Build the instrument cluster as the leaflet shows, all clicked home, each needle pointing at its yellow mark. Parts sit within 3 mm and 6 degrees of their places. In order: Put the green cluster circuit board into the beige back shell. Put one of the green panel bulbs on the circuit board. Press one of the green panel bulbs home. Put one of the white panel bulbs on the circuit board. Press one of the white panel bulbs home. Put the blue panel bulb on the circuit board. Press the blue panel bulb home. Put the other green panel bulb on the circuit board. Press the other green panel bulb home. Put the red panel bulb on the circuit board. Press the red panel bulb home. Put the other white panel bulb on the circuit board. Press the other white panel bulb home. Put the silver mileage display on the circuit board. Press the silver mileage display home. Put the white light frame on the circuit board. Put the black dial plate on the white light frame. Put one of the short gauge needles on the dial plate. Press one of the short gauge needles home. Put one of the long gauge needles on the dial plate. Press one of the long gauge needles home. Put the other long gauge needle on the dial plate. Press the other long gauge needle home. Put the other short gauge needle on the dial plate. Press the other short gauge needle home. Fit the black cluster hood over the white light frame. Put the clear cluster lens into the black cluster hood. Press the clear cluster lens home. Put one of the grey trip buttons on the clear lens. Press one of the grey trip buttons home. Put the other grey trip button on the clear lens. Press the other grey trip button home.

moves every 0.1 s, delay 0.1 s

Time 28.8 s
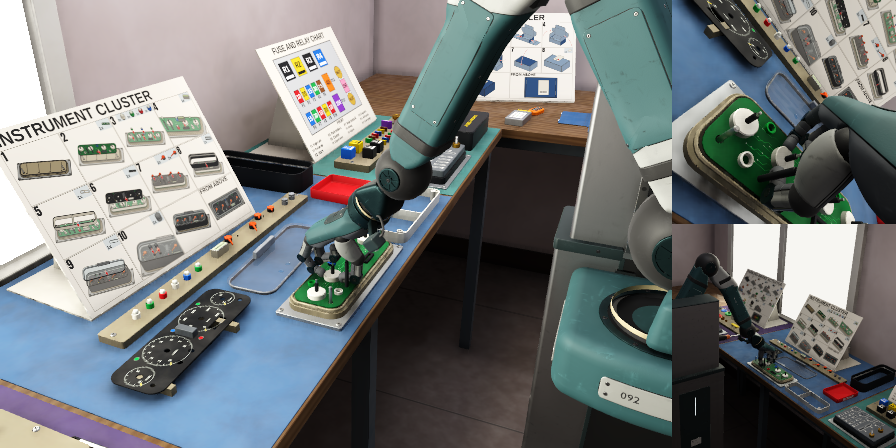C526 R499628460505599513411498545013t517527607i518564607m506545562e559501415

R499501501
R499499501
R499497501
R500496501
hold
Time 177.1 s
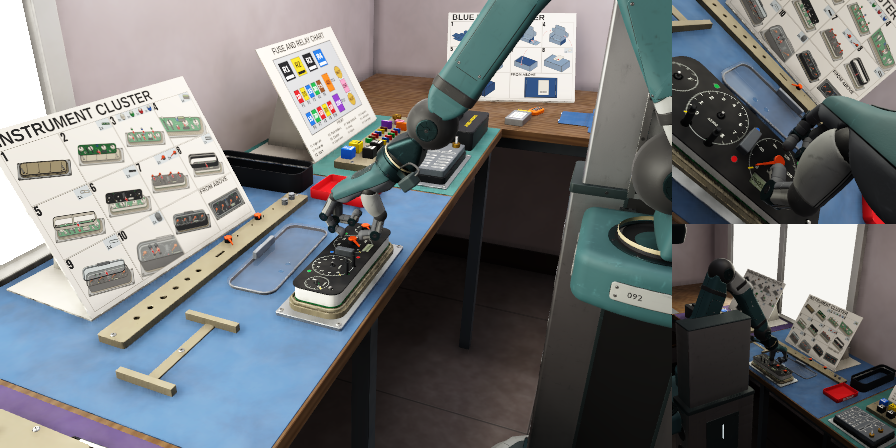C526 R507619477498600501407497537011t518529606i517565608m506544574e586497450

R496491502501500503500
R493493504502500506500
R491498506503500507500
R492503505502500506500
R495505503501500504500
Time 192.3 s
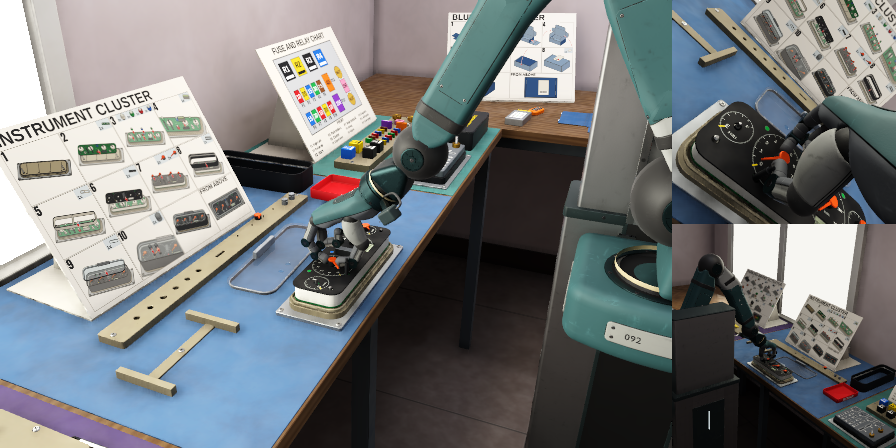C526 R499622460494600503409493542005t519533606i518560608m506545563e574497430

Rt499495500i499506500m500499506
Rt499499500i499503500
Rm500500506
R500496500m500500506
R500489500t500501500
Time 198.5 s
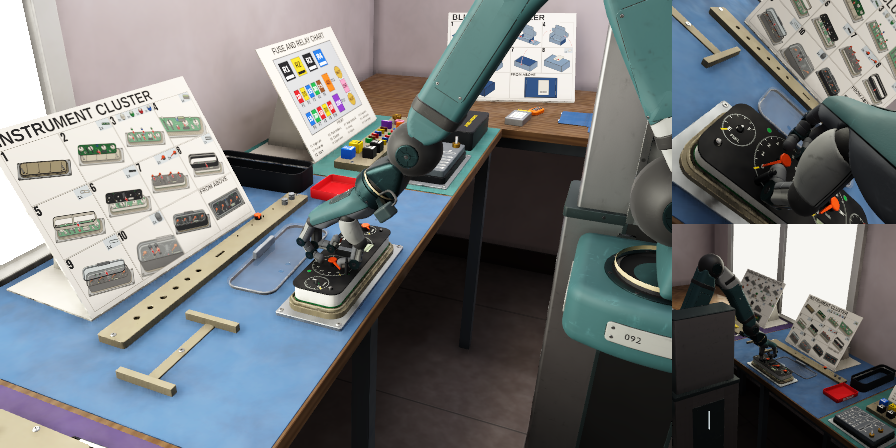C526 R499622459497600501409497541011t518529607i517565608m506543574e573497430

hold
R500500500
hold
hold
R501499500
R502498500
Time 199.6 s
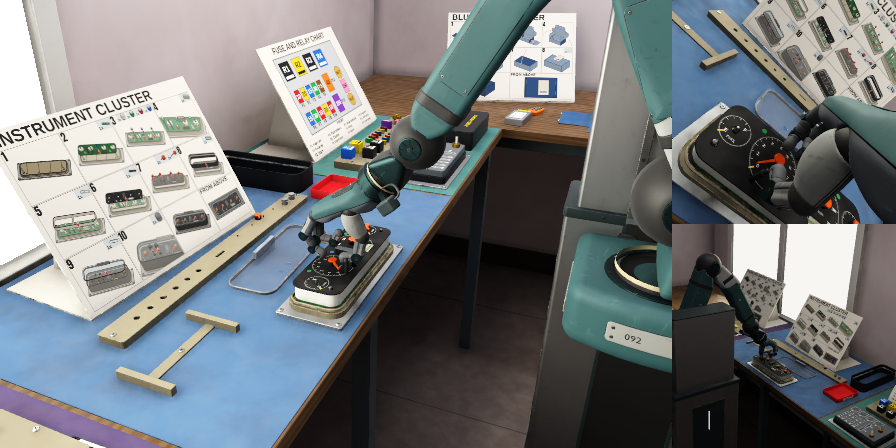C526 R499619459497600502409496541011t518529607i517565608m506543574e576496429

hold
R498493501500500501500
R496488502501500502500
R492490504502500505500
R489497506503500507500
R491505505503500506500
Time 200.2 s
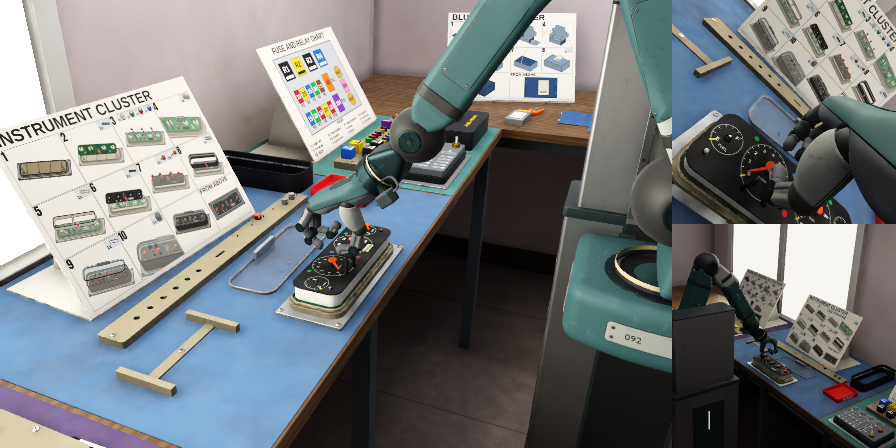C526 R497616461492600504409491541011t518529607i517565608m506543574e577496428

R496509503
R499506501
R499502500500500501500
hold
hold
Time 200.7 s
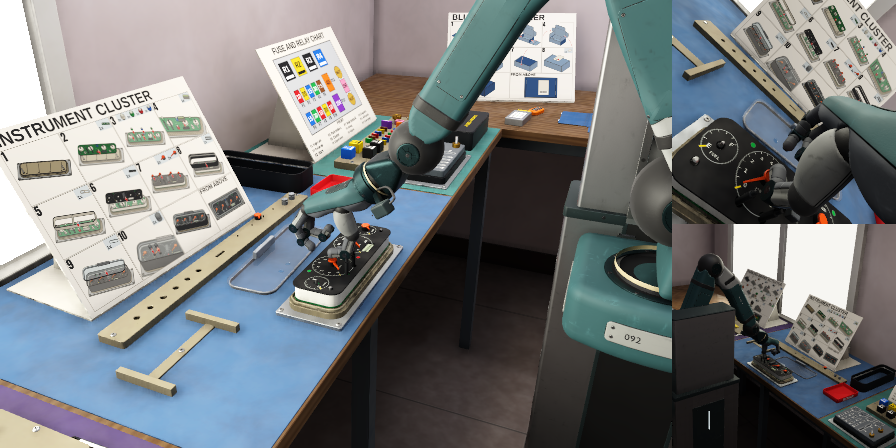C526 R495618462488599506410486541011t518529607i517565608m506543574e574497430

R500504500
R500508500
R500510500
R500510500
R500510501
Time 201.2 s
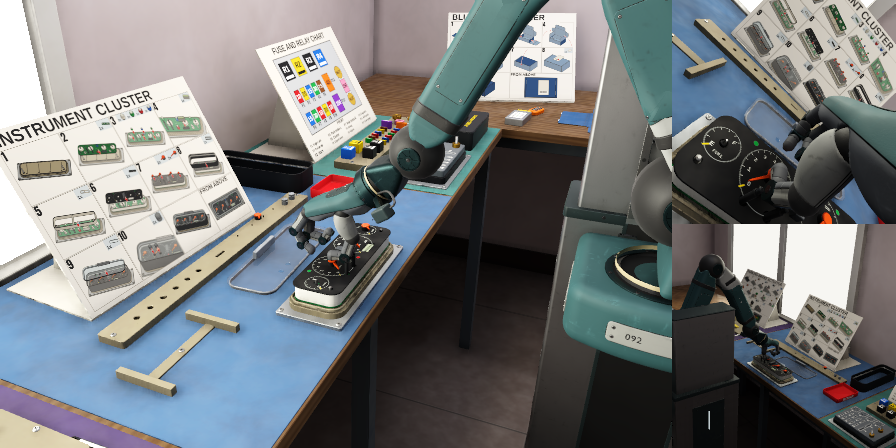C526 R495620462487599506410486541010t517530605i517565608m506543574e572498430

hold
Rt499498503
R499509498
R499508497t496498504
R499505497t495498504
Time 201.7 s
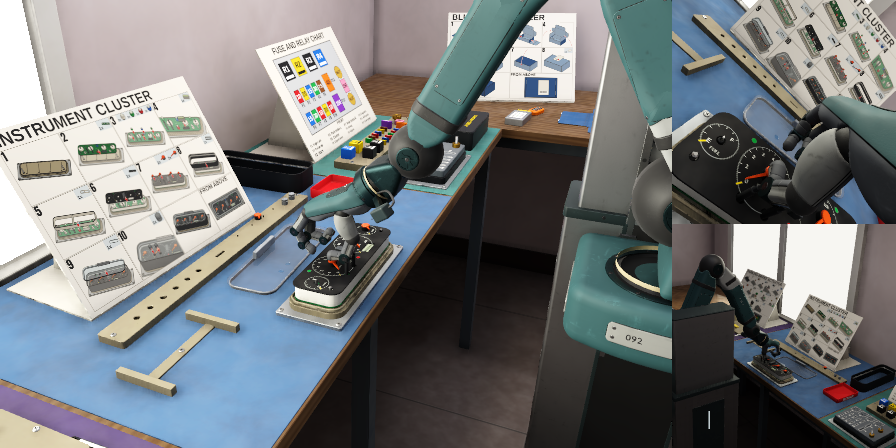C526 R495620463489599506410487542010t521530604i517565608m506543574e572498431

R498501496t494497504
R498498495t492497504
R498496495500499501500t492496503
R499497494t493496502
Rt495496500
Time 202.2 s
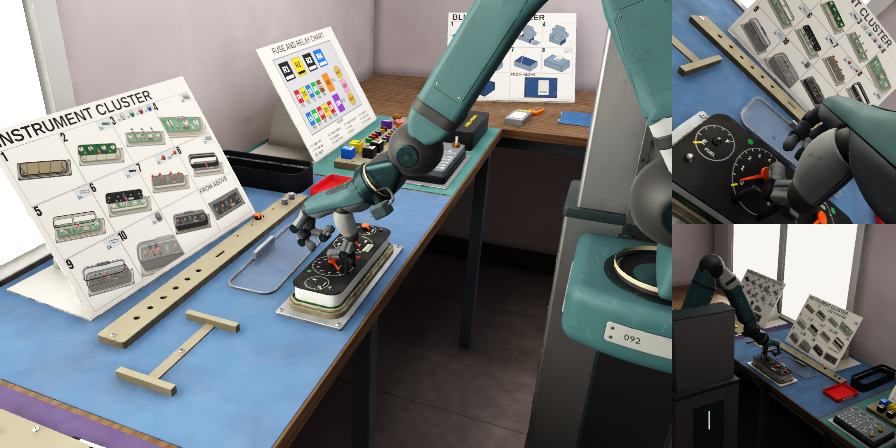C526 R495619463488599506410487542010t516530608i517565608m506543574e574497430

hold
hold
R496496500t500496500
R491494503t502496500
R491501504t503499499
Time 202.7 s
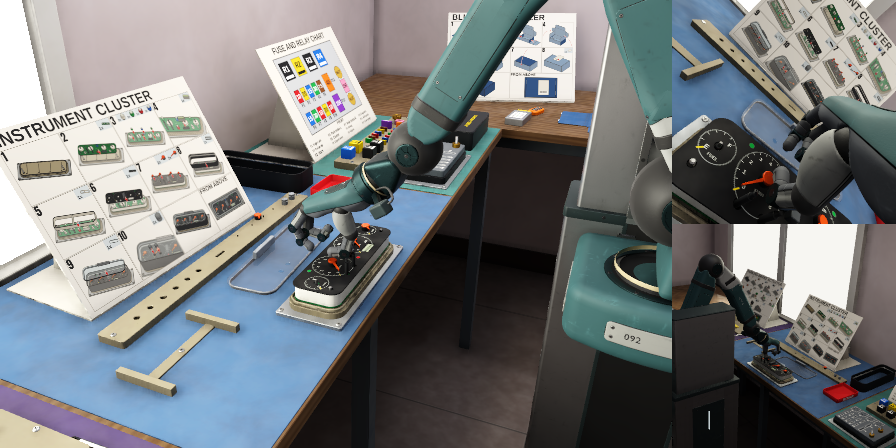C526 R493617463488599506410486542013t513527608i517565608m506543574e573497430

R494511503t504502499
R497514501
R499511500
R500510499
Rt502501501
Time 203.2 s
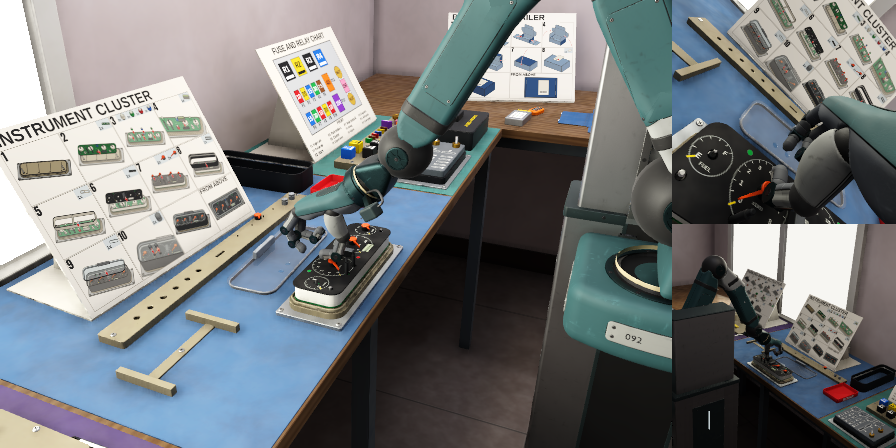C526 R491620464488599506410486541011t516529605i517565608m506543574e570499432

R500509500
Rt503500502
R499507501t503499503
R499499501t504499503
R496489502t504498503
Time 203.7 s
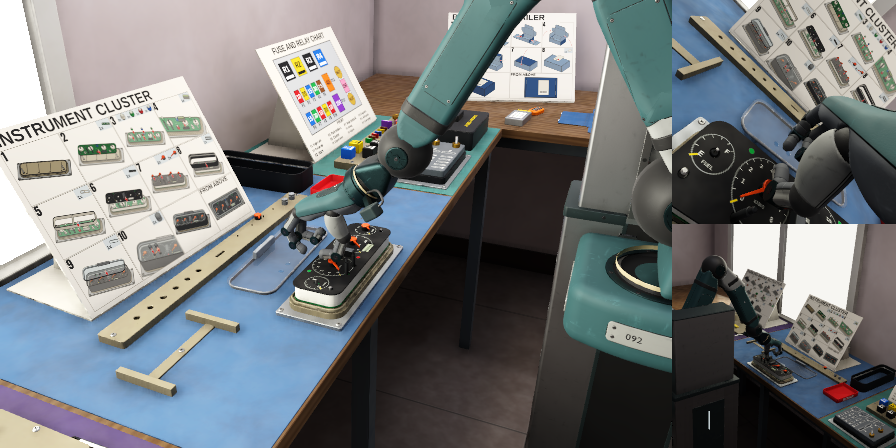C526 R491620463489599505410487541010t517529606i517565608m506543574e570499431

R483481506t503499502
R468478512501499501500t499500500
R456485517t498500499
R450493519
R449498519t499500499
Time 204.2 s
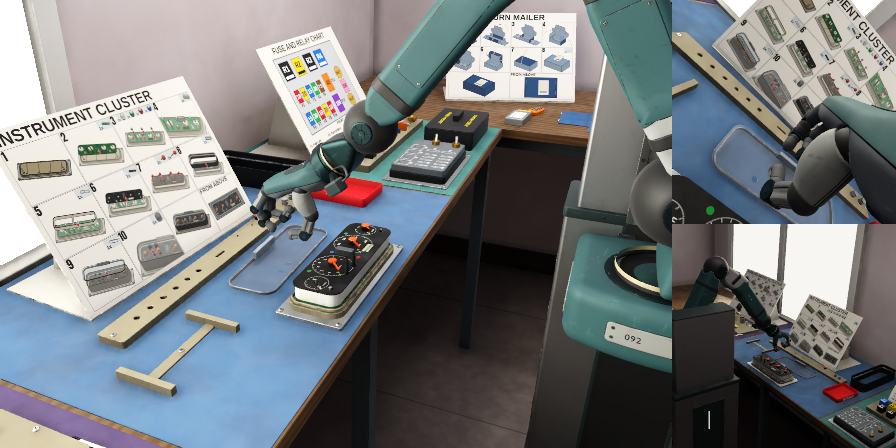C526 R474612470488599506409487540011t518529607i517565608m506543574e565502433

R448500518500499501500
R448504518
R451509518
R459517515
R469523511501499501500
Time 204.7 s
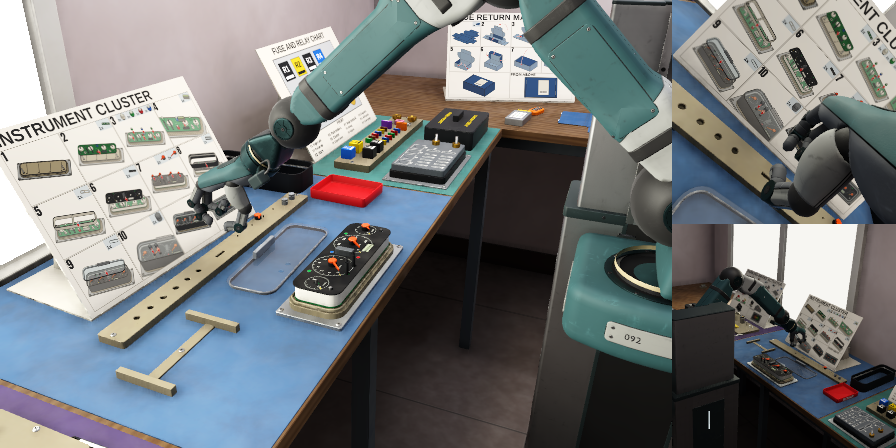C526 R449616479488599505409487540011t518529606i517565608m506543574e548516440

R482523506
R493519502
R499510500
hold
R500501500
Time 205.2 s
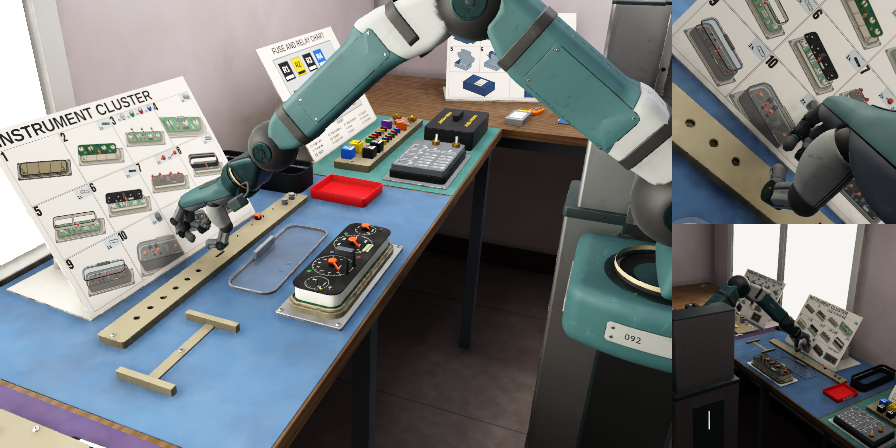C526 R444623481487599506409486539011t518529606i517565608m506543574e543522442

hold
B499500500
B492500500
B479500500
B464500500
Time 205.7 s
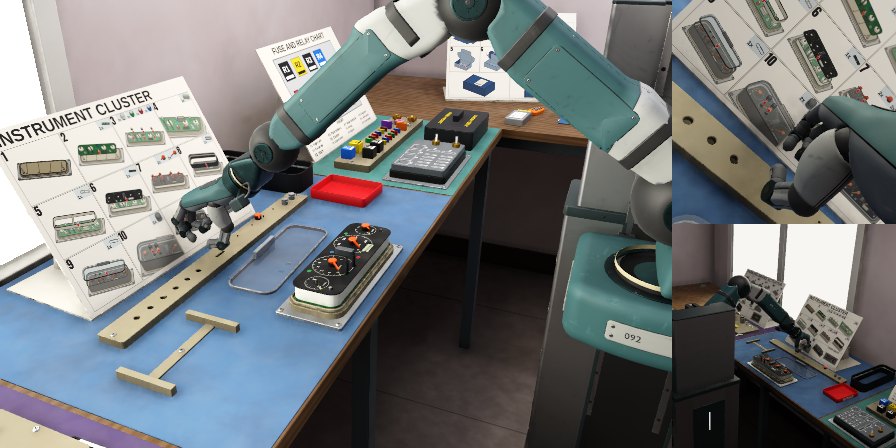C526 R445624484487599506409486539011t518529606i517565608m506543574e544522446

B452500500
B444500500
B440500500
B442500501
B447500501
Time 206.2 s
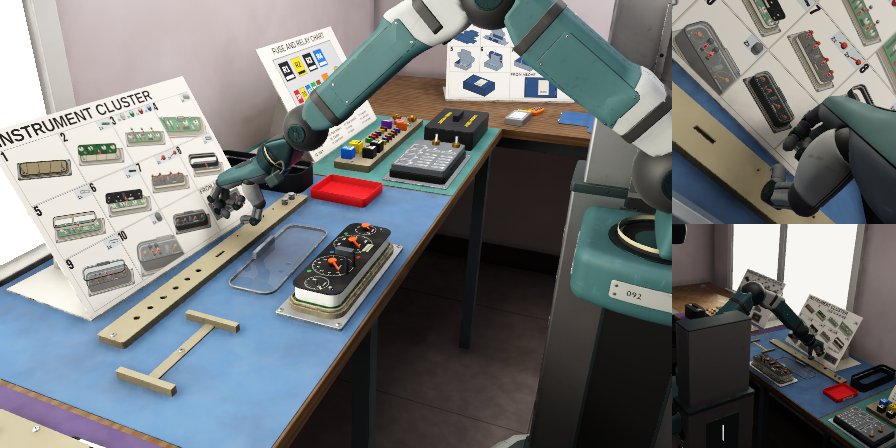C526 R458624510487599506409486539011t518529606i517565608m506543574e556522472

B457500500
B470500500
B486500500
hold
hold
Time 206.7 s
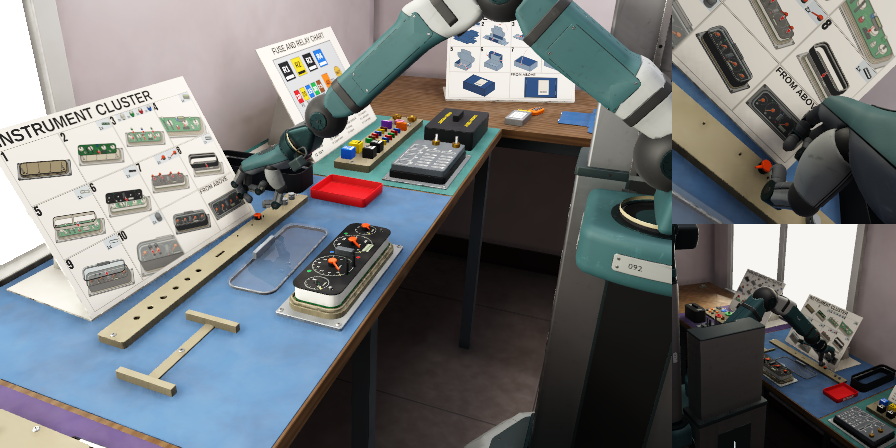C526 R463624522487599506409486539011t518529606i517565608m506543574e562522483

hold
hold
hold
R500508499
R500515499
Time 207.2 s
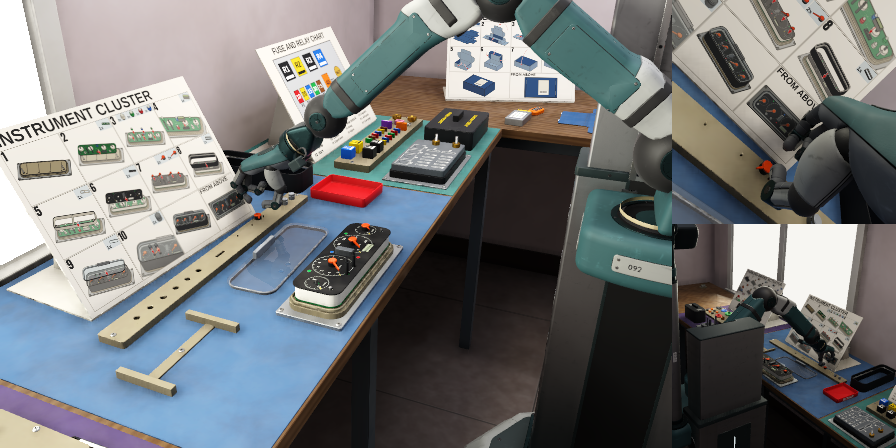C526 R463625522487599506409486539011t518529606i517565608m506543574e561523484

R500517499499500500500
R500513499
R500508500500500500500
hold
hold
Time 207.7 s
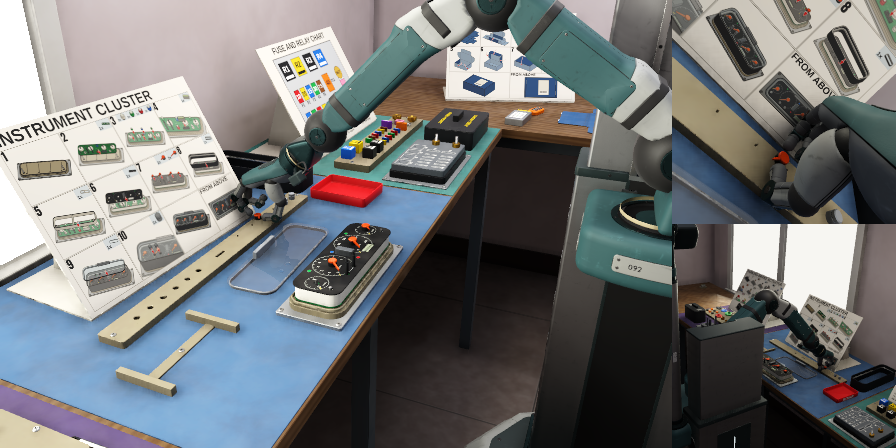C526 R463630522487599506409486539011t518529606i517565608m506543574e559525484

Rt500505500i501495500
hold
Ri501495500
Ri500495500
Ri500495500
Rt500498500i500499499
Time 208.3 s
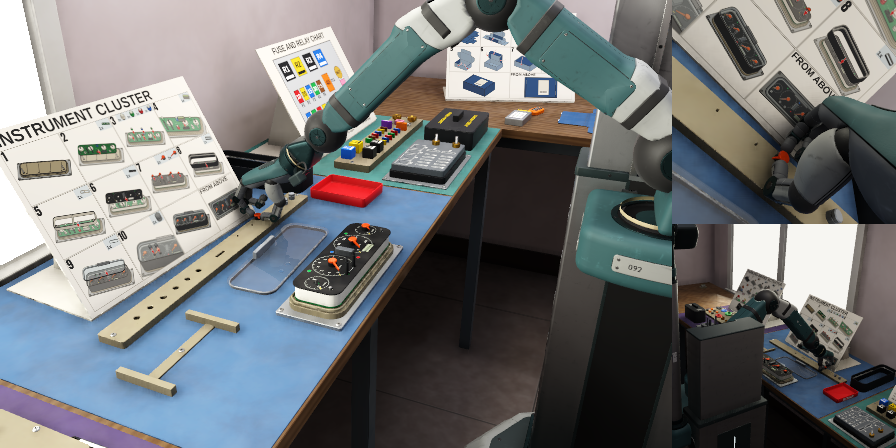C526 R463630522487599506409486539003t518533606i518560608m506543574e559526484

Rt500500499i500498498m500500499
Rt501503498i501496497m500500497
R500498500
R500489500t501505498i501495498m500500497
R501478499i501495498m500500497
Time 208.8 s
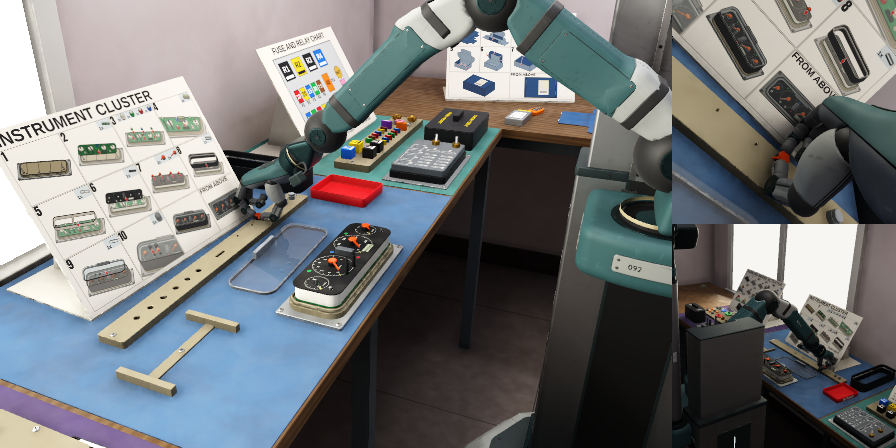C526 R463630522487599506409486539003t518534605i519558607m506544571e560525484

R504464498t500505498m500500497
R509457495i501494498m500500497
R523461487m500500497
R536471479500499500500
R544483475m500500497
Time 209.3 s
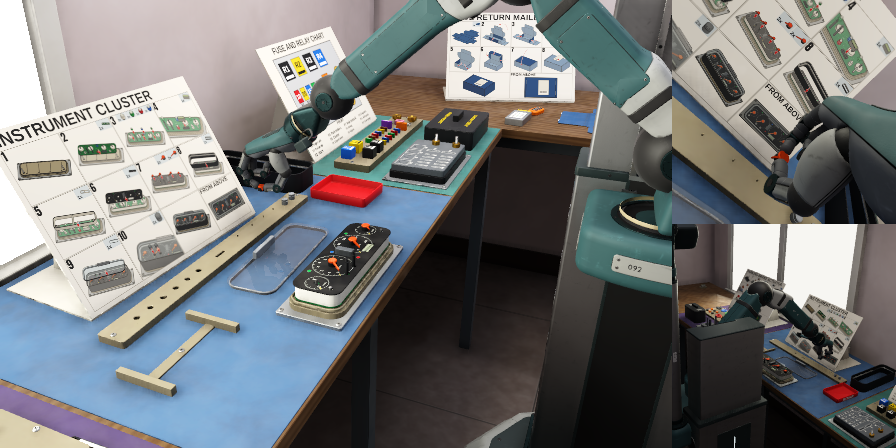C526 R470612518487599506409486539002t518534606i519558608m507544567e572510478

R547493474500499499500
R548499473
R549500472500498499500m500501498
R549501471
R549501472499498499500
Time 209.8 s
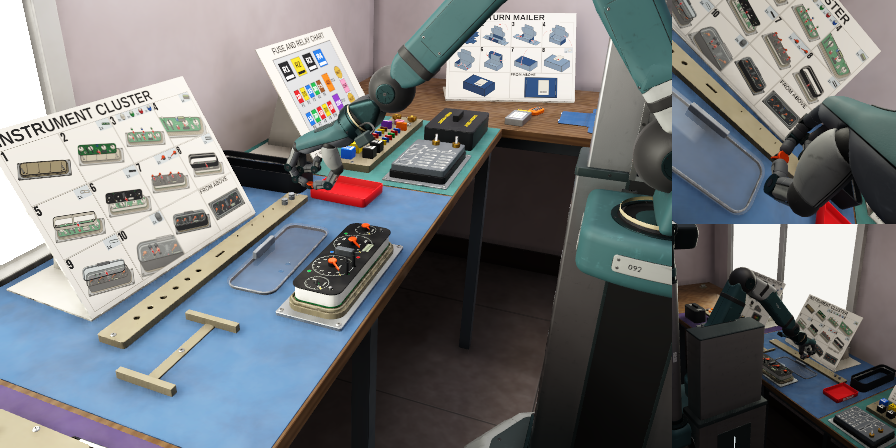C526 R495608504486599506408485536002t518534606i519558608m507544564e590498470

R544503474
R537506478500498499500
R525510485
R514511492
R506508496
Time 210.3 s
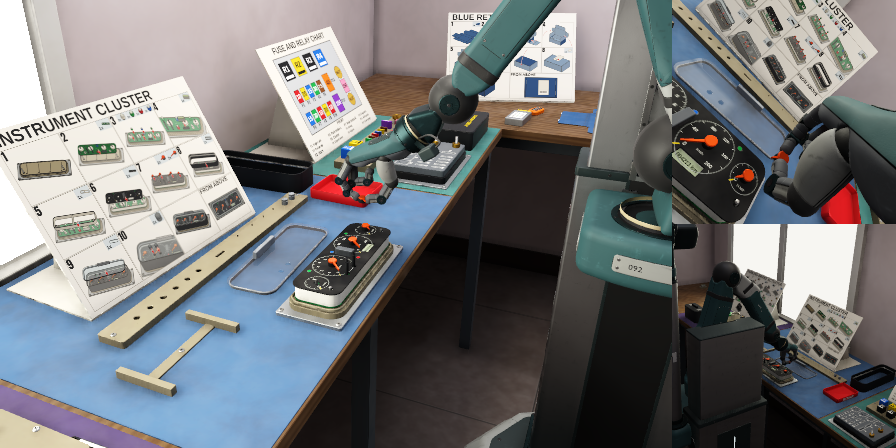C526 R513611493486599505407485534003t518534606i519558608m507545563e600494466

hold
hold
hold
B501500500
B508500500
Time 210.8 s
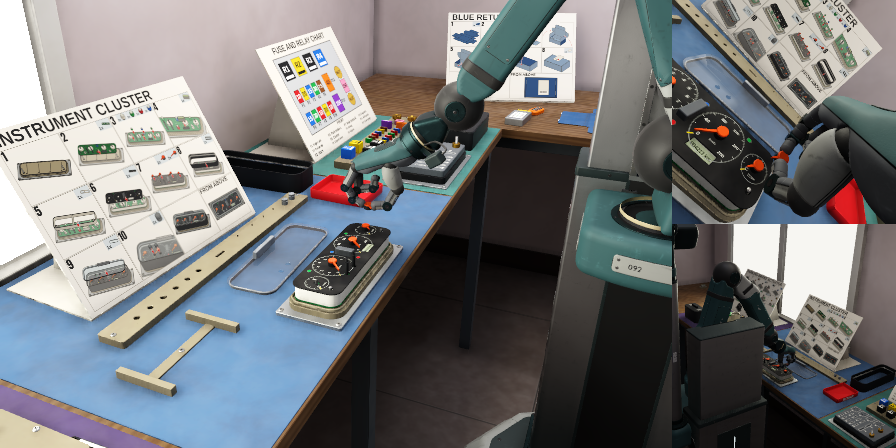C526 R514613493487599505407486534003t518534606i519558608m507545563e599494466

B523500500
B539500500
B550500500
B555500500
B556500500
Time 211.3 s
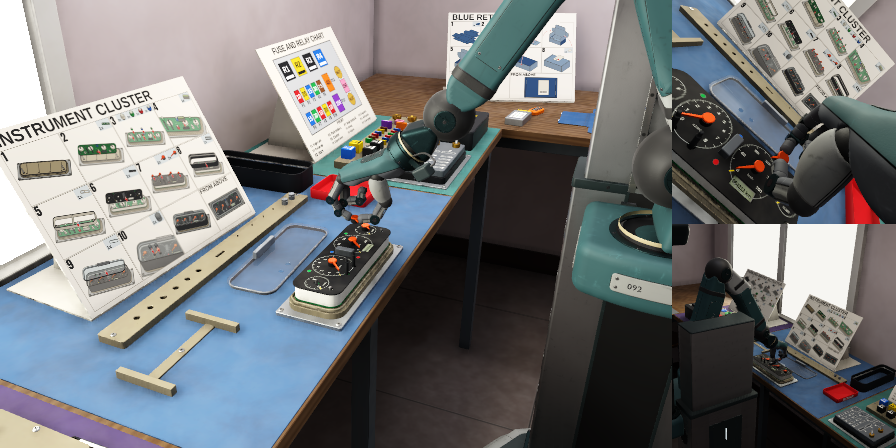C526 R506613474487599505407486534003t518534606i519558608m507545563e591495447

B550500499
B539500499
B524500500
hold
hold
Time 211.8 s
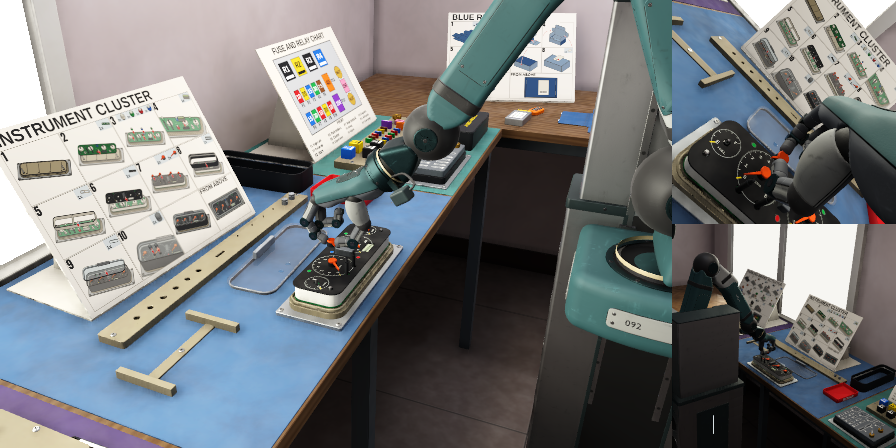C526 R498613459487599505407486534003t518534606i519558608m507545563e584494432

hold
hold
R500500499500500500500
hold
R500500500
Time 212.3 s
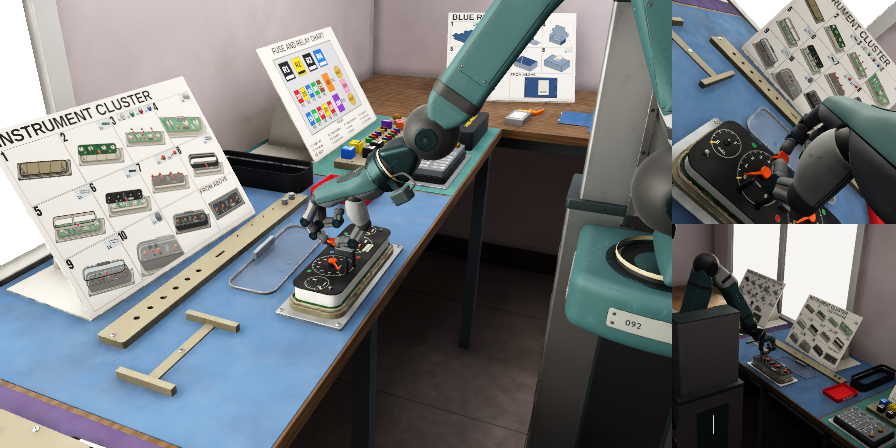C526 R499613459487599505407486534003t518534606i519558608m507545563e584494432

hold
hold
R498494496500499500500
R496488491500498500500
R491491480500495500500
R486500472500493500500
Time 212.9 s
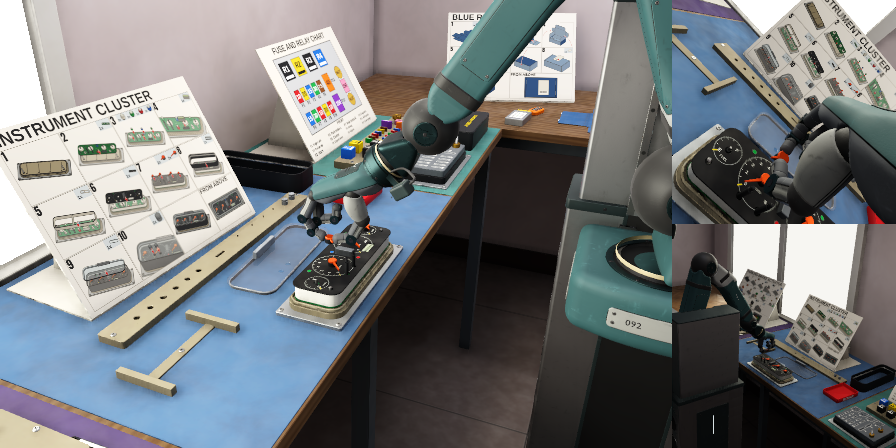C526 R497609455487599504406486530003t518534606i519558608m507545563e586494430

R487514475500493500500t499505498
R492522483500496500500
R497521491499498500500
R499516495
R500508498
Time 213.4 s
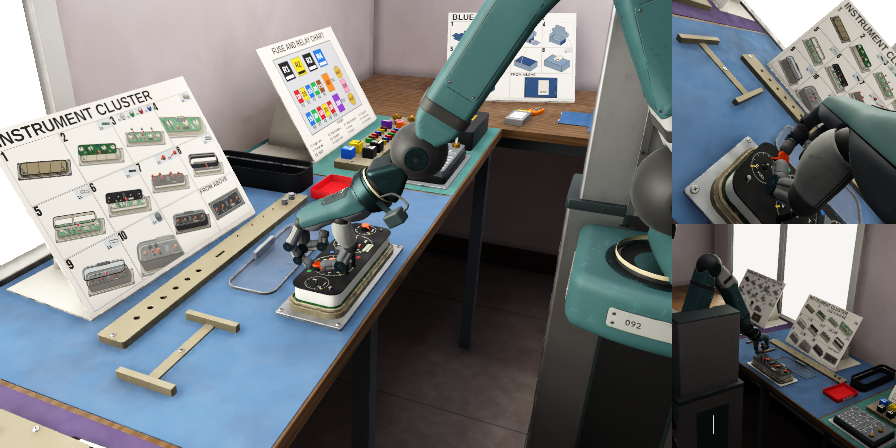C526 R493618447487599503404486524003t517534606i519558608m507545563e576497431

R500503499
hold
R500500500
hold
R500501500499501500500
R500502500
R500502500499501501500
